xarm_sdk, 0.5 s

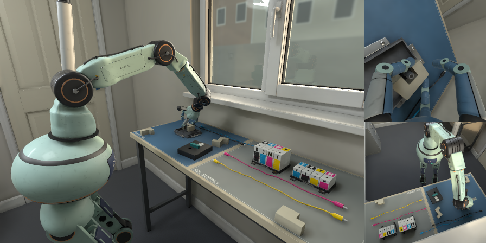R 497 377 51, -25 63 -73, 66 67 35, 46, tips 0 -33 147, 22 13 145, -30 17 146. Base. Camera 154 -797 458, 25 92 -31, 96 -28 -3
arm.set_servo_cartesian([497.0, 376.8, 51.3, 154.6, -35.7, 151.1])
arm.set_gripper_position(273)
arm.move_thumb(0.0, -32.8, 146.7)
arm.move_index(22.0, 12.9, 144.7)
arm.move_middle(-29.5, 17.2, 146.3)
base.move(0.0, 0.0, 0.0)

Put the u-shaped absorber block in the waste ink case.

arm.set_servo_cartesian([497.8, 378.7, 44.5, 154.6, -35.6, 151.1])
arm.set_gripper_position(181)
arm.move_thumb(0.0, -26.9, 145.3)
arm.move_index(22.0, 12.8, 144.7)
arm.move_middle(-24.5, 9.8, 144.3)
base.move(-0.1, -0.2, 0.0)
